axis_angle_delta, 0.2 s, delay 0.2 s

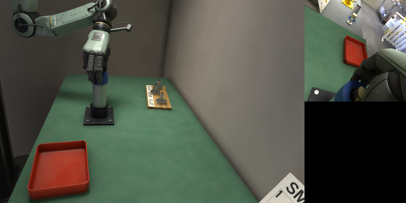R 347 -288 954, 0 0 -100, -48 -88 0, 58, tips 20 17 149, 31 93 150, 8 94 150, -13 49 79. Camera 208 -1134 1245, 36 84 -41, 93 -35 10

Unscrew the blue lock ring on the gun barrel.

position: 0.0 0.0 0.0; rotation: 0.01 0.00 1.00 32.8; gripper: 3.8; thumb: 0.3 4.3 -1.1; index: -0.2 -2.1 -0.4; middle: 0.0 -2.0 -0.6; ring: 0.0 0.0 -0.4
